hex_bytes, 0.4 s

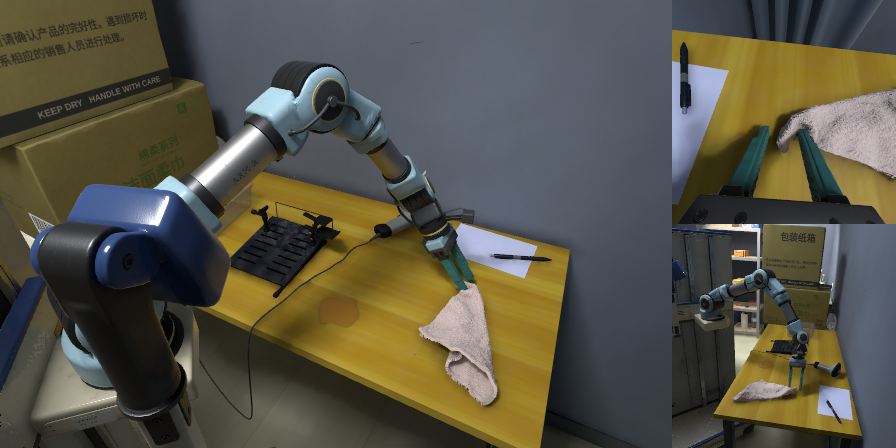R 280 663 706, 50 82 -29, -49 -1 -87, 40. Camera 695, -2 57 82, 100 3 0

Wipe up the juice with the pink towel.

93A93859F8408037A2754
